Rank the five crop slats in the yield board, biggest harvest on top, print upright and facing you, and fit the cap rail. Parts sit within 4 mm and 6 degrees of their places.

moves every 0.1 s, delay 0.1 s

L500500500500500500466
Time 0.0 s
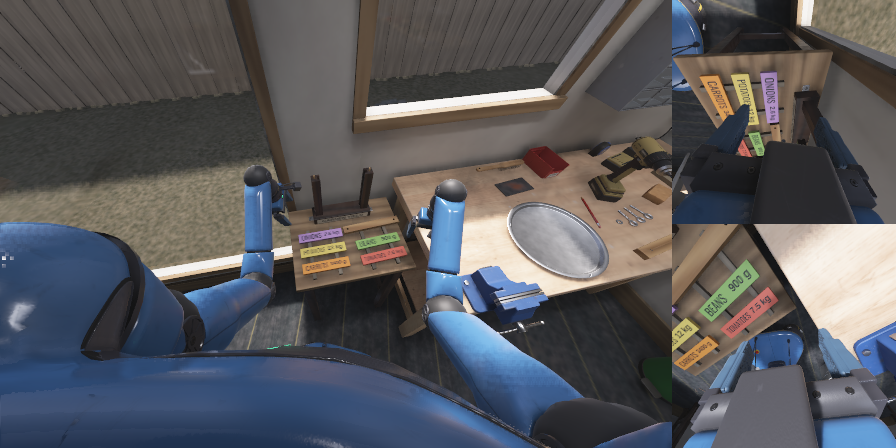C556 R578673354500600500597500477094e564639279 L454672382520596519498481598094e447644296

R500495502502500500500 L507498499501502500500
R501486505505500499500 L517497499502504501500
R502475508509500498500 L527495499504512502500
R503464511513500498500 L535494498507522503500
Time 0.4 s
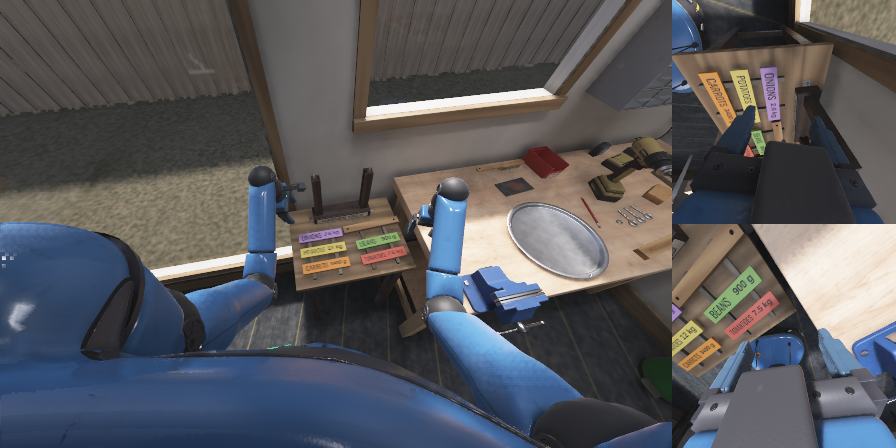C556 R578667356502600508597500477094e564639279 L461671382520596521507477597064e450644295

R502457511515500497500 L537494498510528504500
R502455509516500497500 L536494498511531504500
R501457507515500497500 L534494499511532504500
R501459504514500497500 L534495499511532505500
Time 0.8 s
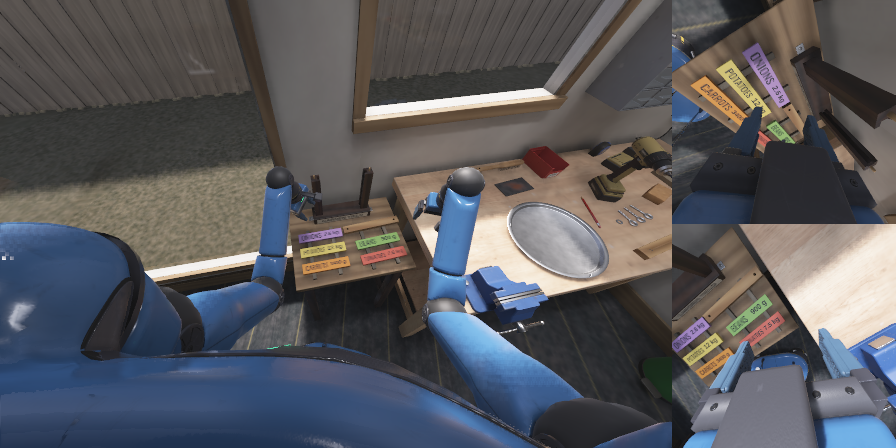C556 R579647360506595531597501477094e564639279 L477669382525593526551465579060e454645294

R500466502511500498500 L534496498511531505500
R500477501508500499500 L535496498511531504500
R500487500 L535496498511531504500
R500495499501500500500 L535496498511531504500
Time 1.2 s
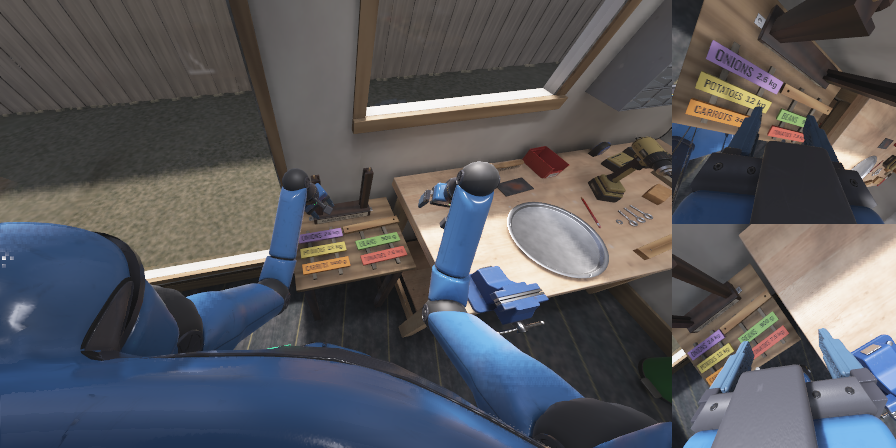C556 R579636361508590542597502477094e564639280 L492667381531591528583460539060e458645293

R500499500 L535496498511532504500
L534497498510532505500
L534497498511531505500
L535498497511531504500
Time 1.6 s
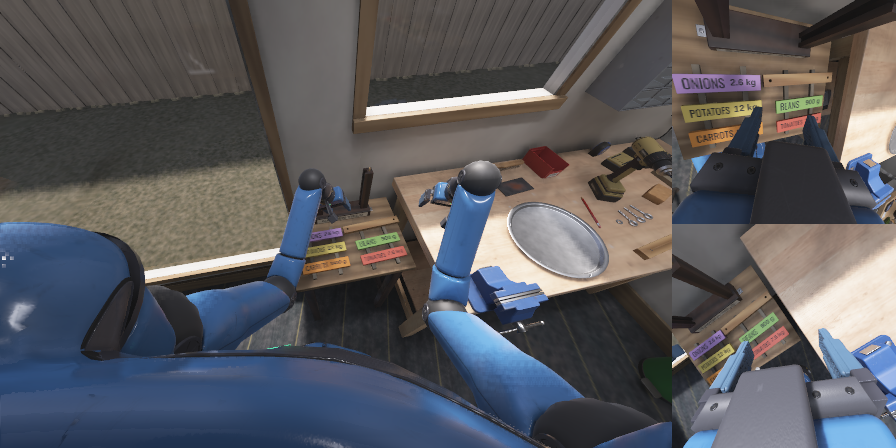C556 R579636361508590542597502477094e564639280 L508666380538589526593464489060e462644294

L535499497511531504500
L534499497511531504500
L534500497511532505500
R500500500 L534502497511532505500
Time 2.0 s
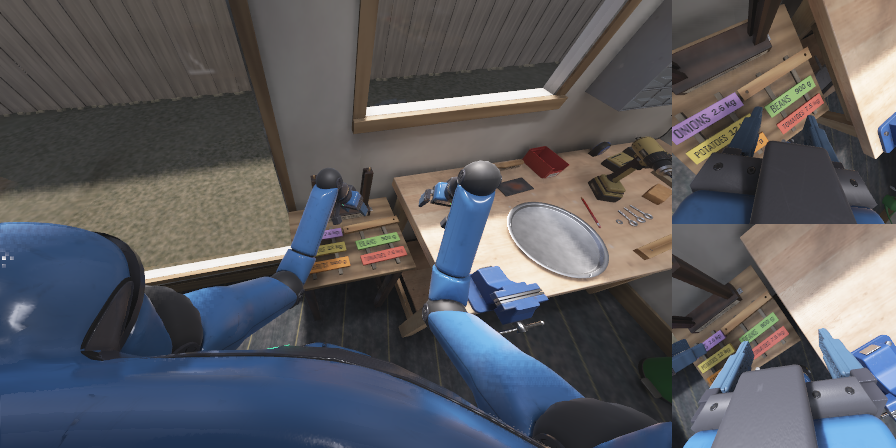C556 R579636361508590542597502477094e564639280 L523666379543588521578476442060e468642297

L534504497511531504500
L533506497511531504500
L531511497510530504500
L530516497510527504500
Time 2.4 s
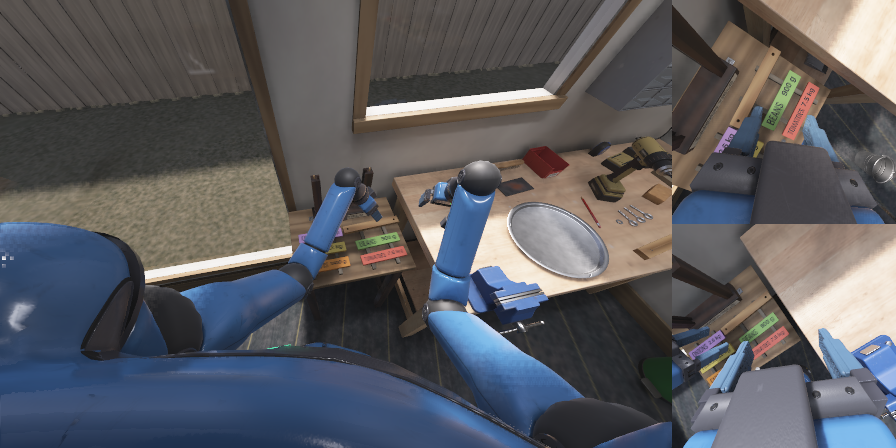C556 R579636361508590542597502477094e564639280 L538669377546588514542492410060e474638301

L523518498507519503500
L514518499504510501500
L505513500502504500500
L501505499
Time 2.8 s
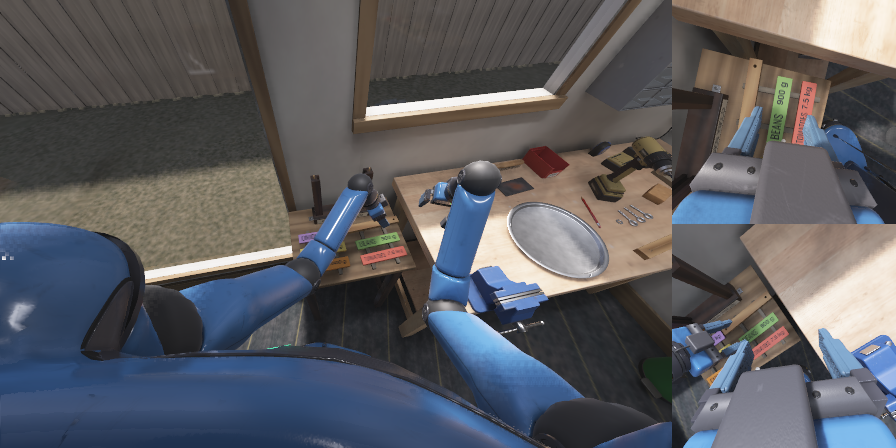C556 R579636361508590542597502477094e564639280 L545677377546588511524500403060e477636302

hold
hold
hold
hold
R500504500e500505499 L500504500e500504501
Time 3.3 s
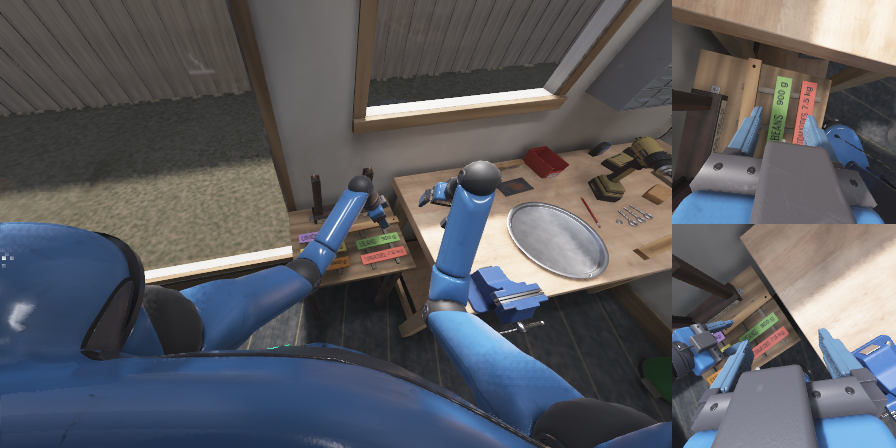C556 R579636361508590542597502477094e564639280 L545677377546588512524500403060e477636302

R500510500e500511499 L499510500e500510501
R500516500e500517499 L499516500e500516501
R500521500e499521498 L500521500e500519500
R500525500e499523496 L500525500e500520500
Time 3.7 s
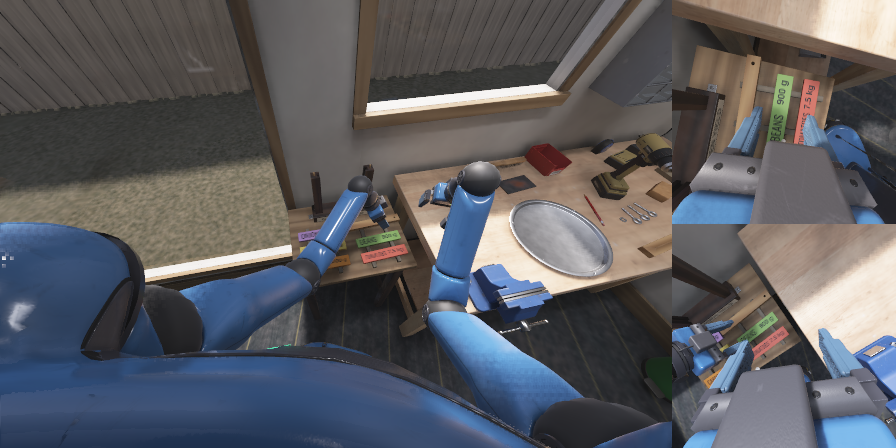C556 R579637361508590542597502477094e564639279 L545678377546588511524500403060e477636302

R500523500e499522497 L500523500e500520500
R500519499e500520499 L500519500e500520500
R500518499e500520500 L500518500e500519500
R500519500e500520500 L500519500e500519500
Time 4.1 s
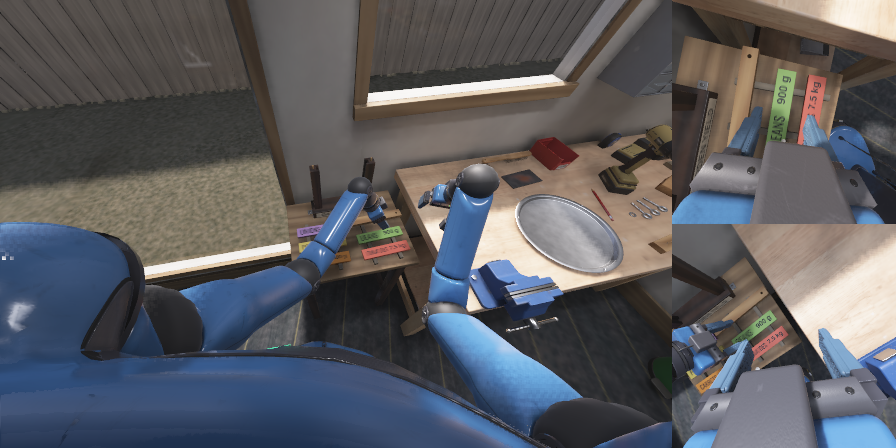C556 R579638361508590542597502477094e564640279 L545679377546588512524500403060e477636302

R500519500e500520500 L500519500e500519500
R500519500e500520500 L500519500e500519500
R500518500e500520500 L500518499e500519500
R500518500e500520500 L500518499e500519500
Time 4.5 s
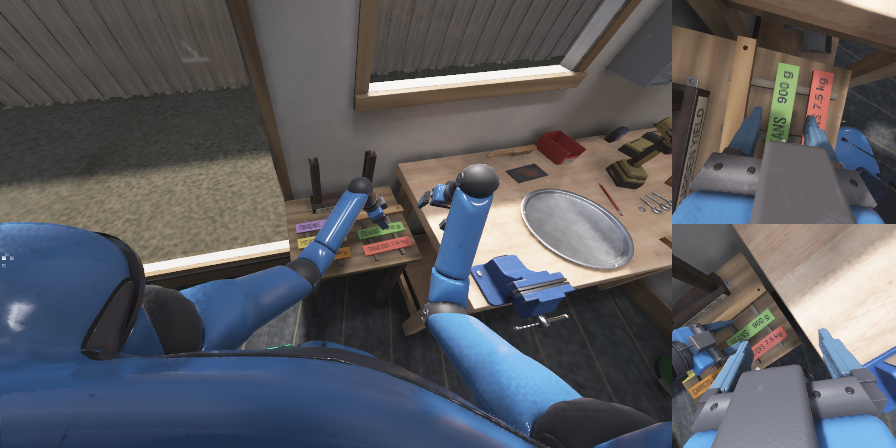C556 R579638361508590542597502477094e564640278 L545679377546588511524500403060e477636302

R500517500e500520500 L500518500e500519501
R499519499e500520500 L500519500e500519501
R499517500e500520501 L500517500e500519501
R500512500e500517503 L500512500e501518501
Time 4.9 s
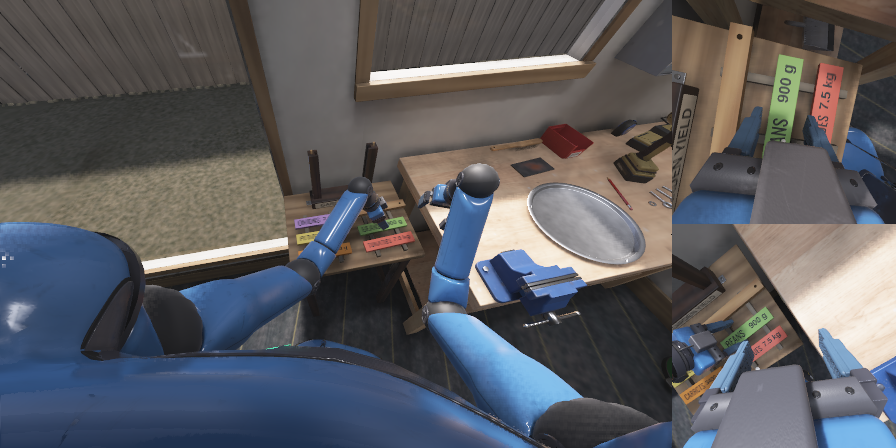C556 R579638361508590542597502477094e564640279 L545678377546588511524500403060e477636302

hold
hold
hold
hold
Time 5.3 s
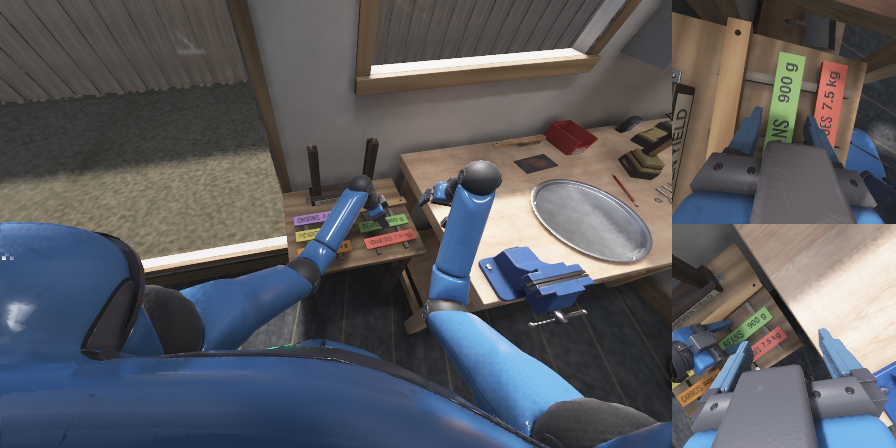C556 R579636361508590542597502477094e564639280 L545677377546588512524500403060e477636302

hold
L501507500
L503513500
L505516501
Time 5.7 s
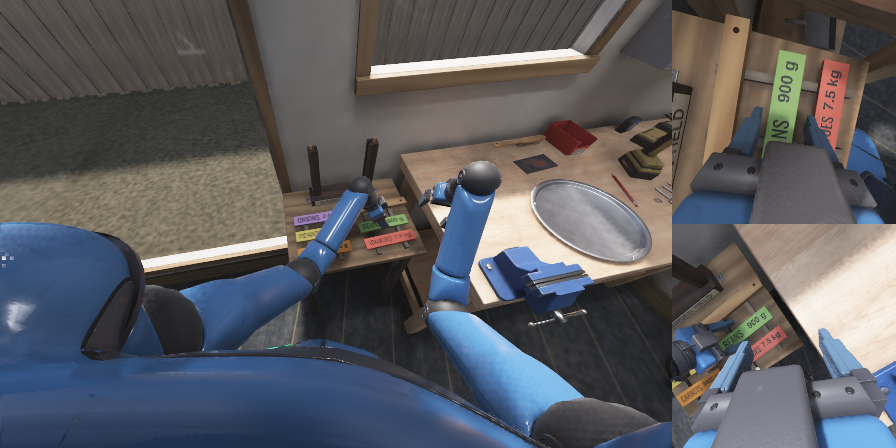C556 R579636361508590542597502477094e564639280 L546680377546588511524500403060e477636302

L505517501
L504516501
L503513501
hold
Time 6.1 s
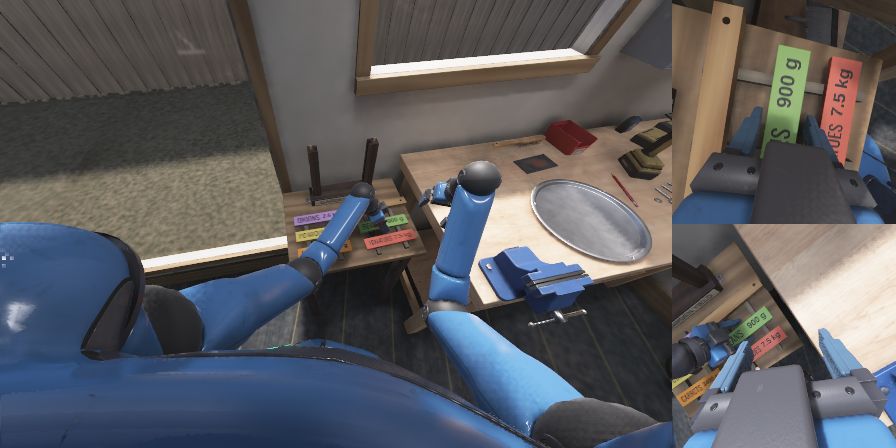C556 R579636361508590542597502477094e564639280 L548687378546588511524500403060e478635303

L500502499
hold
hold
L500499500500500500460
L500500500500500500460
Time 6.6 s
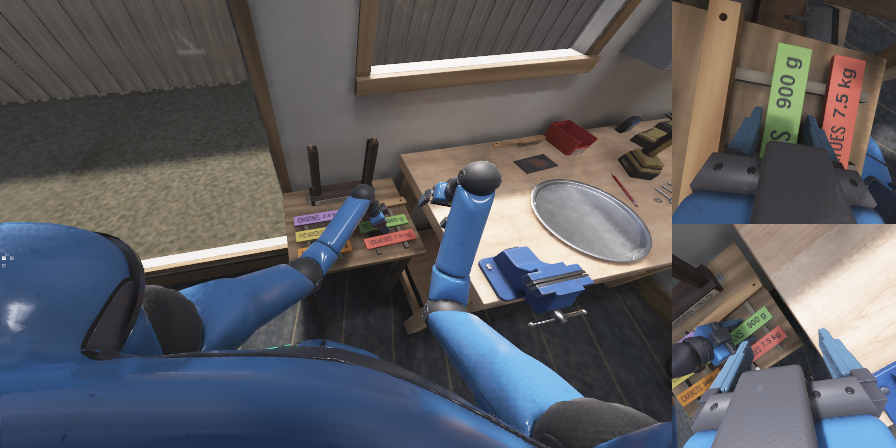C556 R579636361508590542597502477094e564639280 L548687377546588512524500403060e479635303

L500500500500500500460
hold
L500499500500500500460
L500499500500500500460
L500498500500500500490
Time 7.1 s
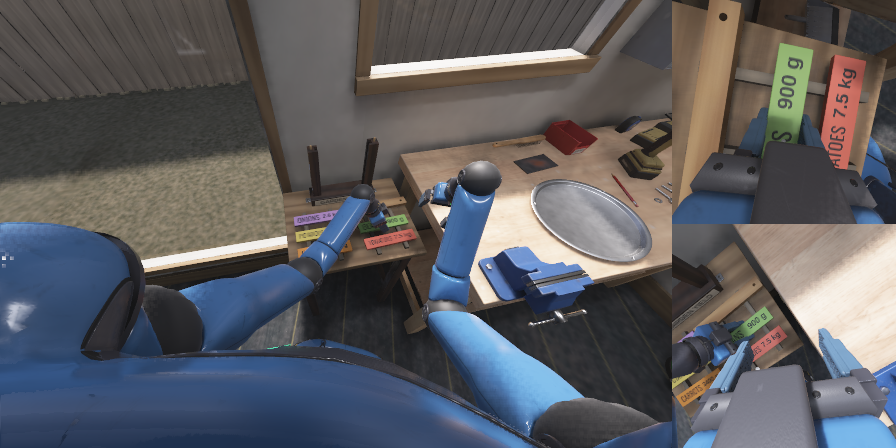C556 R579636361508590542597502477094e564639280 L548687377546588511524500403044e479635303

L499488500500500500490
L497475501502500501490
L494465504508500502500
L491460506513500503500
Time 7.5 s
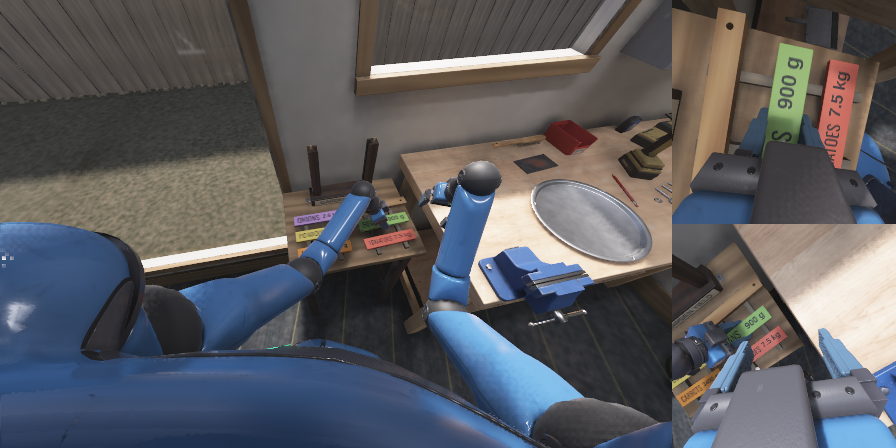C556 R579636361508590542597502477094e564639280 L547680378545588514524503403044e478636301

L489461507517500504500
L489466508518501504500
L488468509518501504500
L486468510518500504500
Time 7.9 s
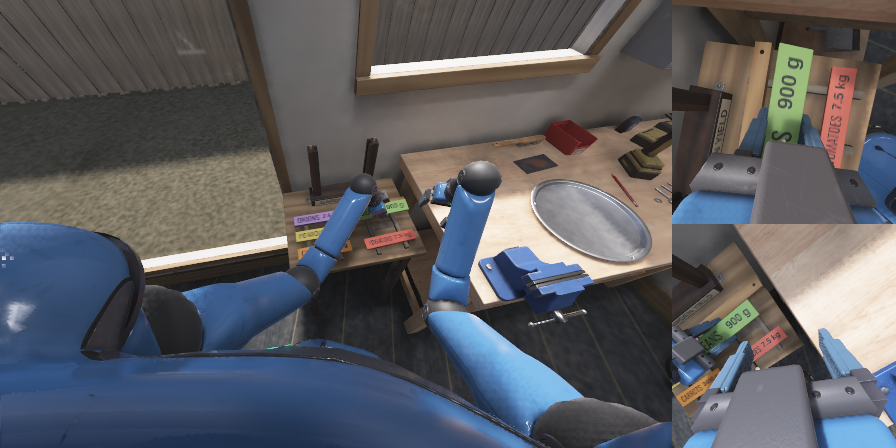C556 R579636361508590542597502477094e564639280 L542663382540584536522529407044e476640297

L485468511519500504500
L485469511519500504500
L484469511519500504500
L484469512518500504500
